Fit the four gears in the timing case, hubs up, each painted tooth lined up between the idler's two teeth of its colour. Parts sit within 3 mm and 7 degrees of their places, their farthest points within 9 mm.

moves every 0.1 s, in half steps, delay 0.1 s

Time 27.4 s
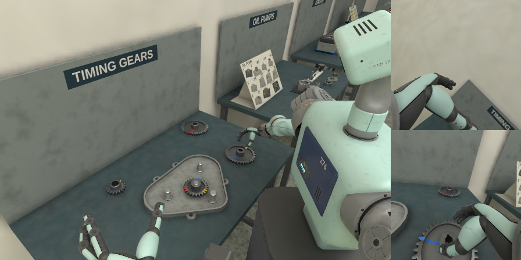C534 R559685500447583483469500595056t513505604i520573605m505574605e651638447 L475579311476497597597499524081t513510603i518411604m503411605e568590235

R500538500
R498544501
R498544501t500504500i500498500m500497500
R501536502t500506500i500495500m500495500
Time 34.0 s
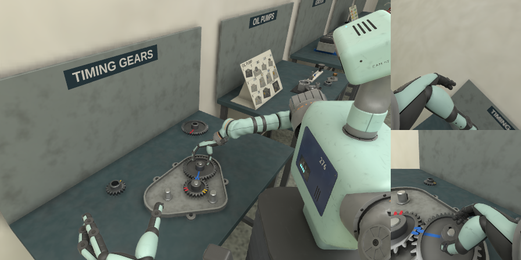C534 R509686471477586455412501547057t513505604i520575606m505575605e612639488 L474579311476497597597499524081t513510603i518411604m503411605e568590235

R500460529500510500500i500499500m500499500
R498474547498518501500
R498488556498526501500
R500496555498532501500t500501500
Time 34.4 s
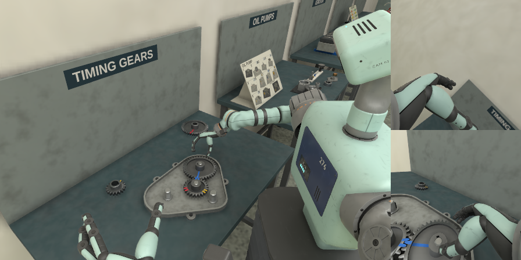C534 R508680480471586458419501558057t513504604i520574606m505574605e614636489 L474579311476497597597499524081t513510603i518411604m503411605e568590235

R501500553499536503500
R499500549501536502500
R498498547500536500500
R498498547499536503500
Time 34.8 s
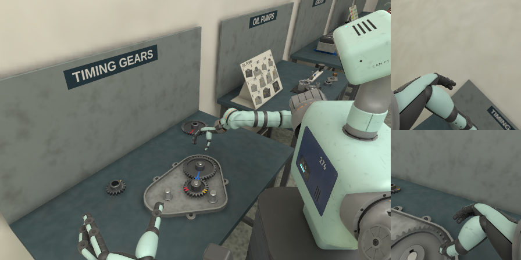C534 R508680492460585466437502578056t513505604i520574606m505574605e614643484 L474579311476497597597499524081t513510603i518411604m503411605e568590235

R499498549499536503500
R499498549501538502500
R500498547501538502500
R498498547501536502500
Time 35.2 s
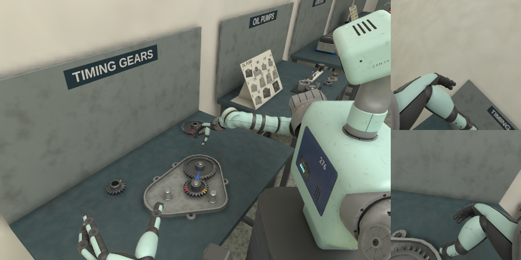C534 R507680503451584478462501592056t513505604i520574606m505574605e611650479 L474579311476497597597499524081t513510603i518411604m503411605e568590235

R498500547501536502500
R498498547501536502500
R498498547501536502500
R497498546501536502500
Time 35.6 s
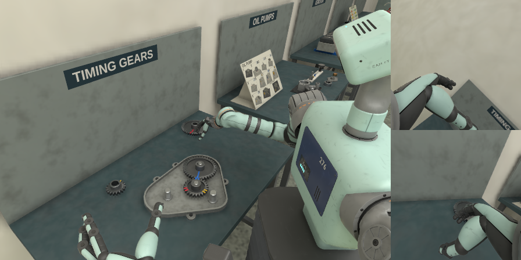C534 R506681514446584493488501599056t513505604i520574606m505574605e604656475 L474579311476497597597499524081t513510603i518411604m503411605e568590235

R497498546501536502500
R498498547501536502500
R496498548501536502500
R496498546503536501500e449510495
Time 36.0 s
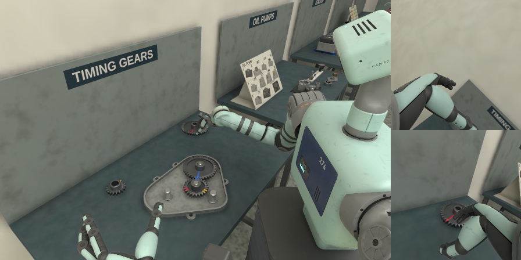C534 R506681526444583508516502599056t513505604i520574606m505574605e594661471 L474579311476497597597499524081t513510603i518411604m503411605e568590235

R498496547503538501500e447506496
R498496547503538501500e445504495
R496498546501536502500
R496498546501536502500
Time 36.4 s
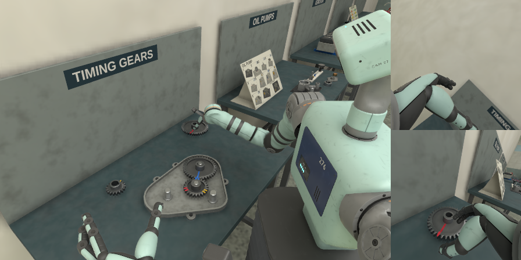C534 R505681537448582524543501590056t513505604i520574606m505574605e582661471 L474579311476497597597499524081t513510603i518411604m503411605e568590235

R496496548503536501500
R497498550503536501500
R496500557503534501500
R495502560503530501500
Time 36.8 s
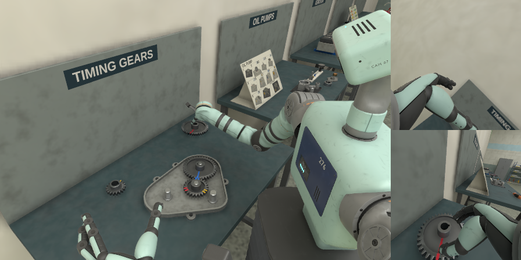C534 R504682549456581538566501575056t513505604i520574606m505574605e568658472 L474579311476497597597499524081t513510603i518411604m503411605e568590235

R497508550503520501500
R498512534501510502500e482476522
R501506517e493484514
R503500507e497494504
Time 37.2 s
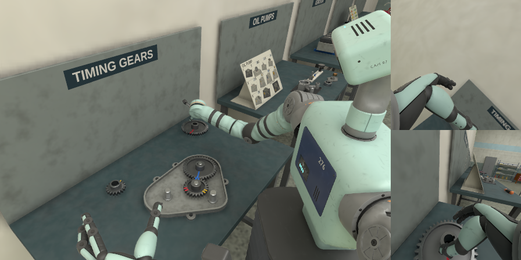C534 R504685557460581543573501568056t513505604i520574606m505574605e563653476 L474579311476497597597499524081t513510603i518411604m503411605e569590235

Re498498501
hold
hold
hold
hold
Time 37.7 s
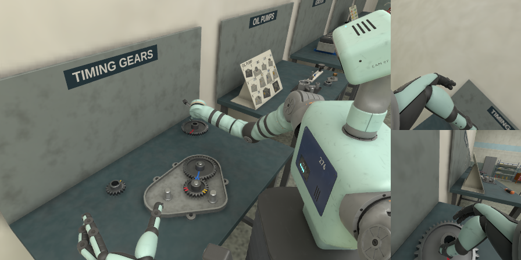C534 R503685557459581543573501568056t513505604i520574606m505574605e562653476 L474579311476497597597499524081t513510603i518411604m503411605e568590235

hold
R504496498
R505496497
hold
hold
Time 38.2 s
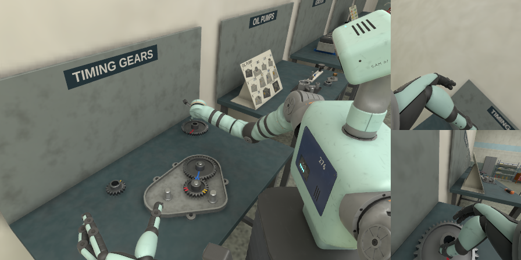C534 R504685557459581543573501568056t513505604i520574606m505574605e563653476 L474579311476497597597499524081t513510603i518411604m503411605e568590235

hold
R500516500502500499500
R500536500
R502544499
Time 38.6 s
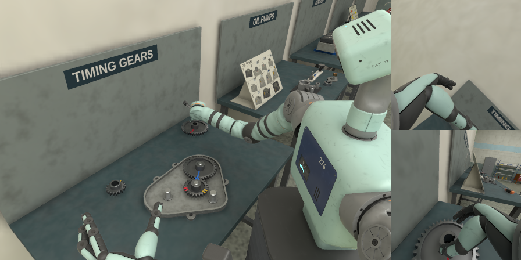C534 R504689557460581543573500568056t513505604i520574606m505574605e562653476 L474579311476497597597499524081t513510603i518411604m503411605e568590235

R502544499499500498500t500503500i500498500m500497500
R503534501t500505500i500496500m500495500
R502522499t500505500i500496500m500495500
R502510499i500496500m500496500
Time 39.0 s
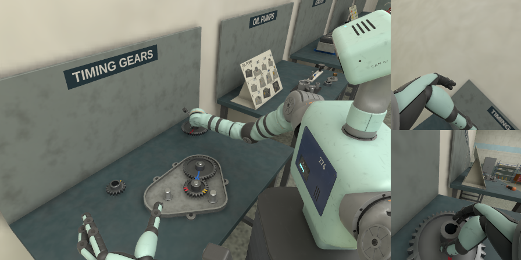C534 R504697557461581543573499568049t513509604i520571606m505570605e561653475 L474579311476497597597499524081t513510603i518411604m503411605e568590235

Rt500509499i500496499m500496499
Rt501521497i499490499m500490498
Rt502524495i499489499m500488498
Rt503532490i499486498m500486496
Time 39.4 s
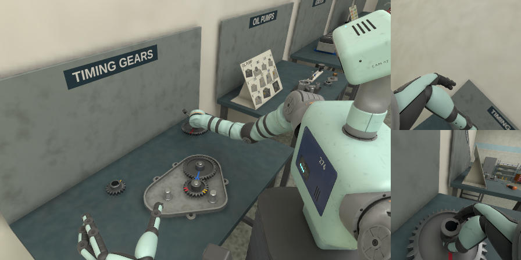C534 R504698557461581543573499568035t513516604i519565605m505563604e561653475 L474579311476497597597499524081t513510603i518411604m503411605e569590235

Rt503532488i499484497m499486496
Rt503535486i499481495m499482494
hold
Rt504535486i498481495
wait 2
R503496501
R503494501
R503492501
R503486501
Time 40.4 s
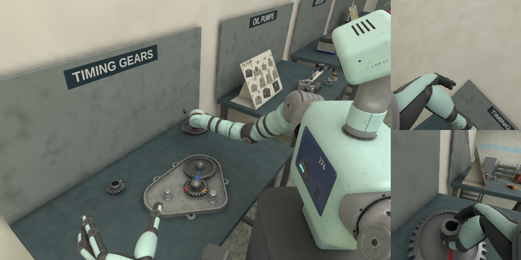C534 R504697557461581543573500568034t513517604i519564605m504563605e561653475 L474579311476497597597499524081t513510603i518411604m503411605e569590235

R503474501
R502460499
R503438496503494501500e517500507
R503418492503490501500e524502509
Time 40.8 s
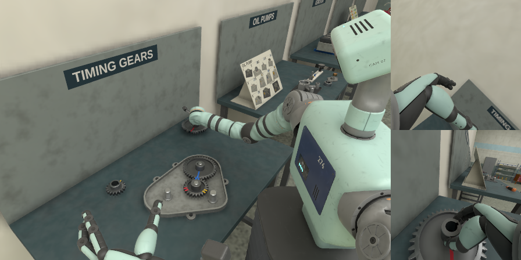C534 R504691558460581542572499569034t511517604i519564605m504563605e563653476 L474579312476497597597499524081t513510603i518411604m503411605e569590235

R502422481500486500500e524508504
R499440470500482500500
R494460454501474502500
R491476440501468502500
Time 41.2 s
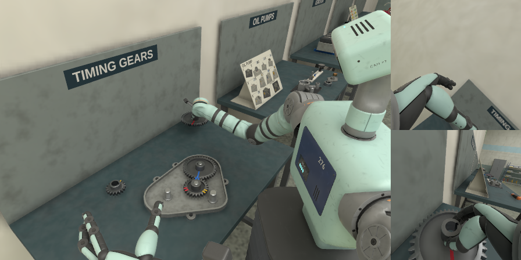C534 R503679551454581536561500579034t511517604i519564605m504563605e569656475 L474579312476497597597499524081t513510603i518411604m503411605e569590235

R491488434500466500500
R491492434500464500500e547514491
R491492435500464500500e549508496
R491492435500464500500e546506498
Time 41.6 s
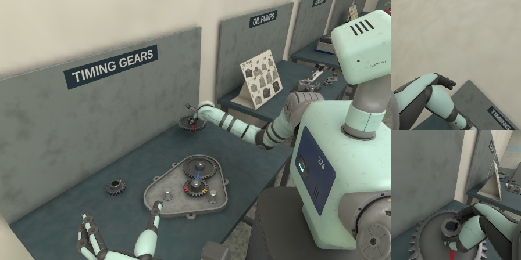C534 R499679537447581523538500592034t510517604i519564605m504563605e580660473 L474579311476497597597499524081t513510603i518411604m503411605e569590235

R489494434501462502500t508536485e542504500
R489494434501462502500e540500501
R489492434500464500500e535496503
R489492434498464501500e532494507
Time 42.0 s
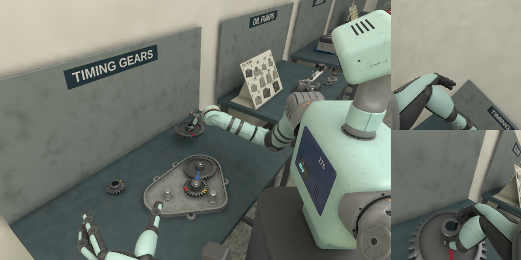C534 R496679523443582507511499599034t512517604i519564605m504563605e588660473 L474579311476497597597499524081t513510603i518411604m503411605e569590235

R490492436498464501500e531492510
R490492436500462500500e528490511
R489492434500462500500e524488513
R490492436499464503500e520486515
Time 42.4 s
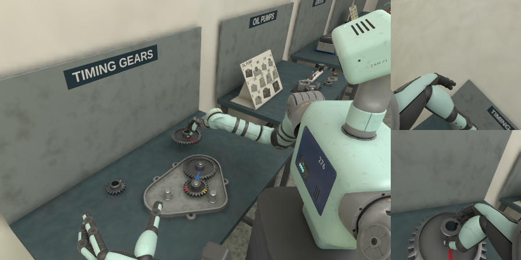C534 R493680508443582491483499599034t512517604i519564605m504563605e594658475 L474579311476497597597499524081t513510603i518411604m503411605e568590235

R488492437499464503500e517484516
R488492437498464501500e511484519
R490492436500464500500e508482521
R487492435500462500500e503482521
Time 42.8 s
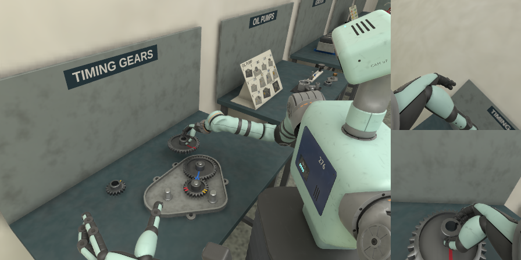C534 R490680494448582476457499590034t512517604i519564605m504563605e597655478 L474579311476497597597499524081t513510603i518411604m503411605e568590235

R488492437498462501500e497480521
R488492437498464501500e495480522
R488492437499464503500e489480523
R486490438499464503500e484478523
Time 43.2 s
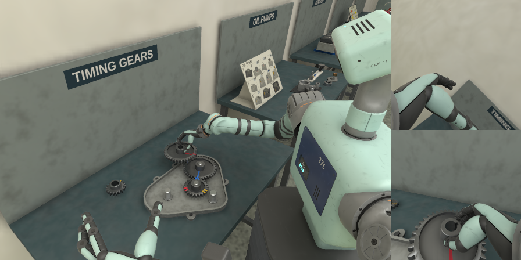C534 R487680480457582462434500575034t513517604i519564605m504563605e596651482 L474579311476497597597499524081t513510603i518411604m503411605e568590235

R488490437498464501500e480478523
R487490435500464500500e475478521
R485492436500464500500e469480519
R486492438498464501500e465480519
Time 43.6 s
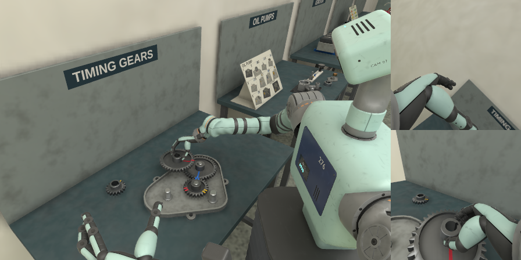C534 R483681465469582452416500554033t513517604i519564605m504562605e590648486 L474579311476497597597499524081t513510603i518411604m503411605e569590235

R486492438498464501500e462480518
R485490436498464501500
R483490433498464501500
R483490426498464501500
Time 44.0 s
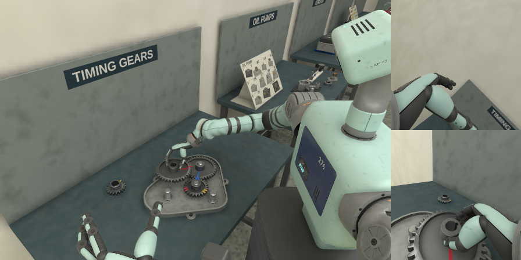C534 R480681450484582445404500529033t513517604i519564605m504563605e581644489 L474579311476497597597499524081t513510603i518411604m503411605e569590235

R481492418498470501500
R481496418498478501500
R489502439499488503500
R494506465
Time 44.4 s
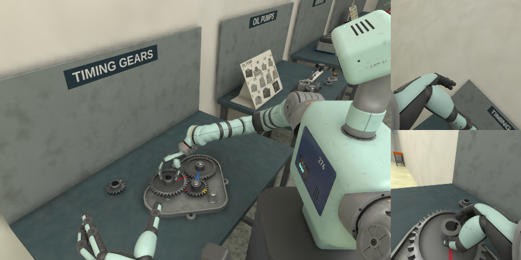C534 R476682434493581442401500511033t513517604i519564605m504562605e571647485 L474579311476497597597499524081t513510603i518411604m503411605e569590235

R499502483498498501500
R502496495
hold
hold
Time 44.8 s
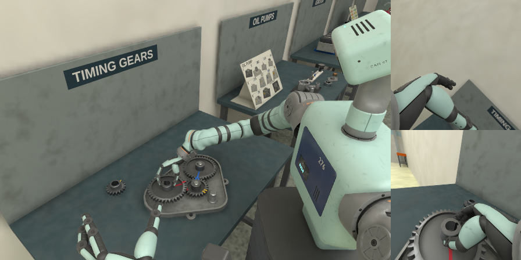C534 R476684432494581442401500511033t513517604i519564605m504562605e570648483 L474579311476497597597499524081t513510603i518411604m503411605e569590235

hold
Rt505535485i498480495
hold
hold
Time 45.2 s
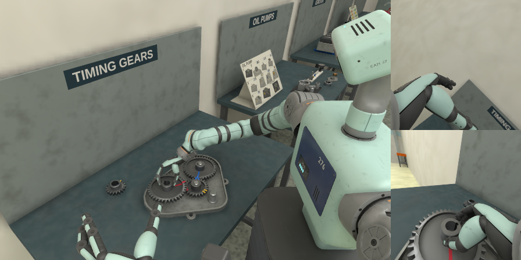C534 R476684431494581442401500511033t513517604i519564605m504563605e570648483 L474579311476497597597499524081t513510603i518411604m503411605e569590235

R502490499
hold
hold
hold
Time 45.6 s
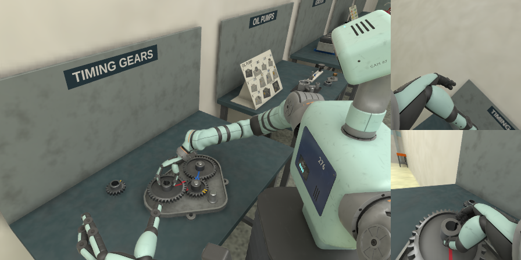C534 R476684431494581442401500511033t513517604i519564605m504563605e570648483 L474579311476497597597499524081t513510603i518411604m503411605e569590235

R505494502502502504500
R507498501503504505500
R506504499
R504510500501500502500
R503510501
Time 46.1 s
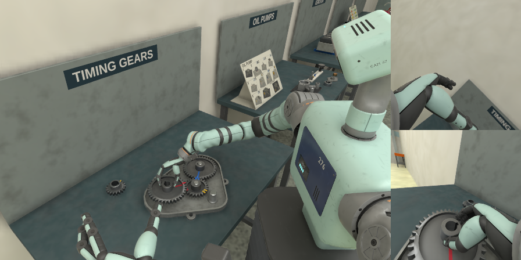C534 R476686431491582443401497512033t513517604i519564605m504563605e572650482 L474579311476497597597499524081t513510603i518411604m503411605e569590235

R503510501t504535486
R503510501
R503510501
R503508501
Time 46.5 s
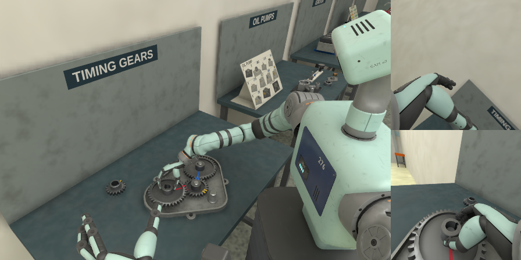C534 R476690431491582443401497512033t512517604i519564605m504563605e572652481 L474579311476497597597499524081t513510603i518411604m503411605e569590235

R503508501
R503510501
R503508501
R503502501
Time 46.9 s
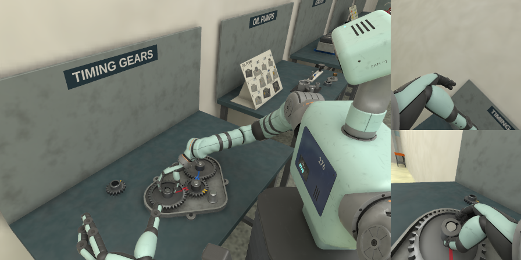C534 R476694431491582443401497512033t512517604i519564605m504563605e572653480 L474579311476497597597499524081t513510603i518411604m503411605e569590235

hold
hold
hold
R502500499t503527491i499485497m501486496
R502498499t501510498i500495499m500495499
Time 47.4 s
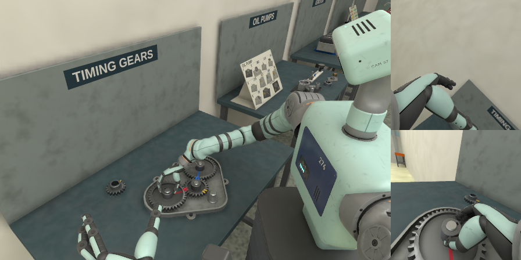C534 R476694431491582443401497512034t512517604i519565605m505563605e572653480 L474579311476497597597499524081t513510603i518411604m503411605e569590235

R503496501t500499500i500501500m500501500
R502494499t500499500i500501500
Rt500499500i499501500m500502500
R503492501t500498500i499502500m500502500
R503478501t500494499i500506500m500506500
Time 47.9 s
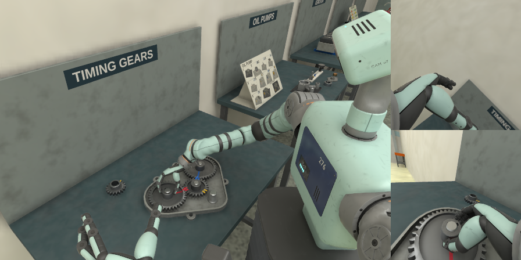C534 R476693431491582443401497512039t512514604i518567605m504565605e572653480 L474579311476497597597499524081t513510603i518411604m503411605e568590235

R503462501t500488499i501511500m500511500
R502450499t501491500i501508500m501508500
R496446502500502500500i501503500m501503500
R480458505500510500500t500499501i501498500
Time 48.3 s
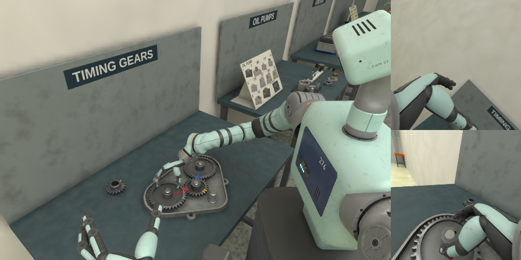C534 R476684431490582443401497513059t513504604i519576605m505574605e571650483 L474579311476497597597499524081t513510603i518411604m503411605e568590235

R462474509500518500500
R452486512500524500500t500501500
R448494512500532500500i500499500
R448498512500536500500
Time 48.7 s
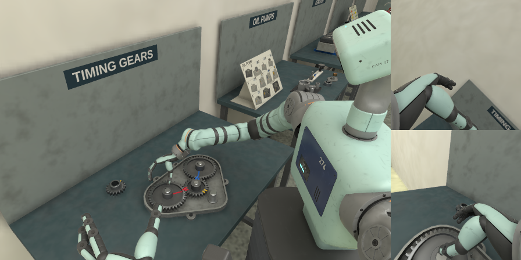C534 R465680434480582446405498531057t513505604i520574605m505574605e565653477 L474579311476497597597499524081t513510603i518411604m503411605e568590235

R450498511500536500500
R448498512500536500500
R448498512500536500500
R447500510500536500500
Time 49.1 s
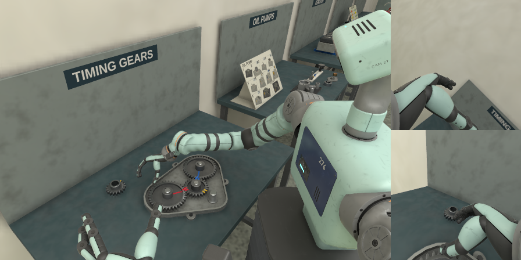C534 R453681436467582452417499555056t513505604i520574605m505574605e557657467 L474579311476497597597499524081t513510603i518411604m503411605e569590235

R445500511498538501500
R447498510498538501500
R448498512500536500500
R448498512501536502500
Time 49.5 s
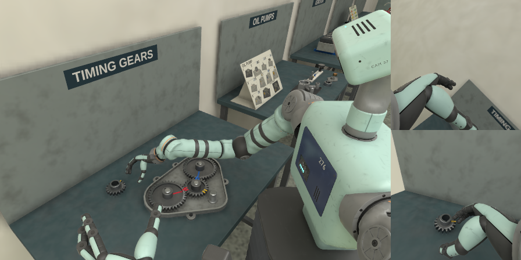C534 R440681439456581462435500576056t513505604i520574605m505574605e547658454 L474579311476497597597499524081t513510603i518411604m503411605e569590235

R446500512501536502500
R445502511500536500500
R447506510500532500500
R460510508501520502500
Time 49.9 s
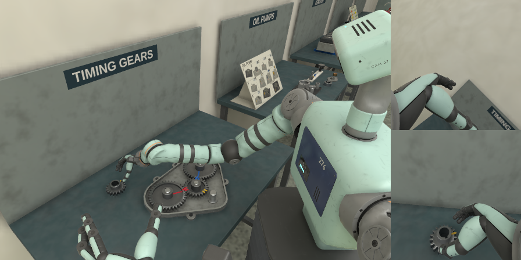C534 R427682442447581474457500590056t513505604i520574605m505574605e534653443 L474579311476497597597499524081t513510603i518411604m503411605e569590235

R474512506501510502500
R487508506
R495502504500502500500
hold
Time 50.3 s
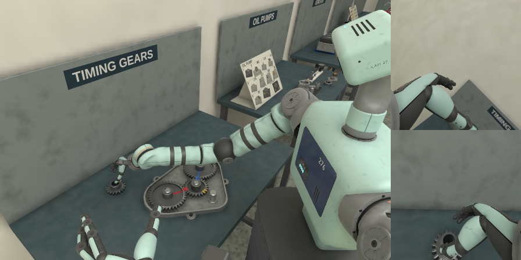C534 R422684443446581477461500592056t513505604i520574605m505574605e530649441 L474579311476497597597499524081t513510603i518411604m503411605e569590235

hold
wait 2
R504498503
R503500505
hold
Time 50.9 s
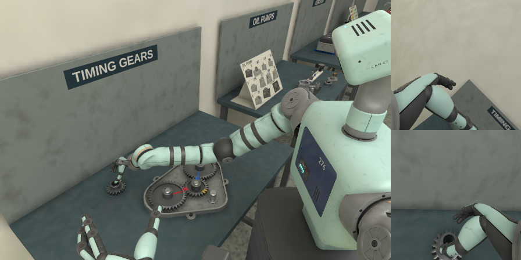C534 R422685443446581477461500592056t513505604i520574605m505574605e530649441 L474579311476497597597499524081t513510603i518411604m503411605e569590235

hold
hold
R503514501
R503532501
R503536501
